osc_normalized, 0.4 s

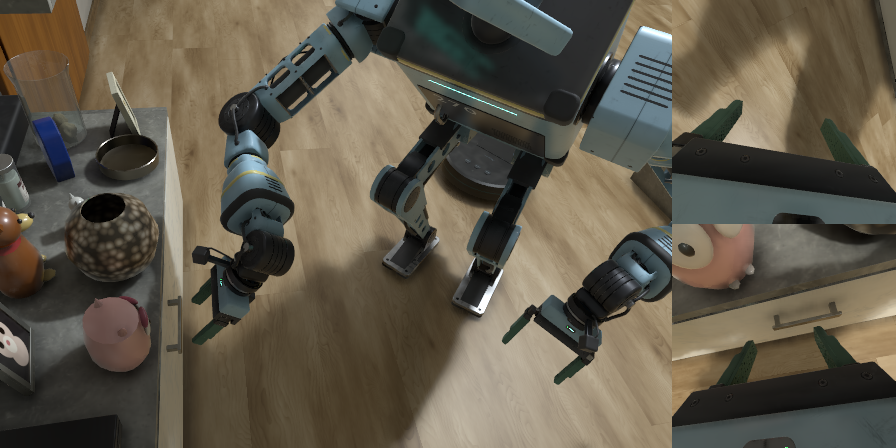R 701 -254 351, 44 -43 -79, -71 -71 -1, 80. L 369 298 316, 35 -24 -91, 0 -97 25, 110. Camera 1078 227 1214, -61 -34 -71, -56 83 8

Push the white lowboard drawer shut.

[-0.152, 0.156, 0.085, 0.000, 0.000, 0.000, -0.46, 0.000, 0.000, 0.000, 0.000, 0.000, 0.000, -1.00]
